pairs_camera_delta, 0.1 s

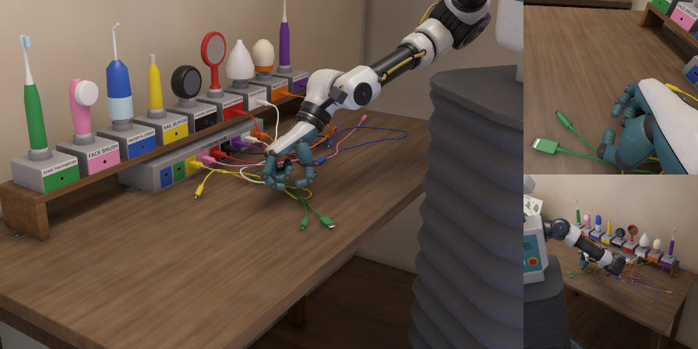R 55 34 1227, 11 99 -1, -97 10 -21, 8, tips 18 30 105, 18 64 106, 6 43 73, -10 41 65, -21 39 59. Base. Camera 533, -1 -93 -38

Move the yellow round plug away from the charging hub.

position x=-45 y=-15 z=+24 rotation rx=+3.5 ry=+4.7 rz=+2.8 grip=+4 thumb thumb_x=+0 thumb_y=-3 thumb_z=+1 index index_x=+0 index_y=+2 index_z=+1 middle middle_x=+0 middle_y=+0 middle_z=+1 ring ring_x=+0 ring_y=-1 ring_z=+1 little little_x=+0 little_y=+0 little_z=+1 | base forward=+0 left=+0 turn_left=+0.0
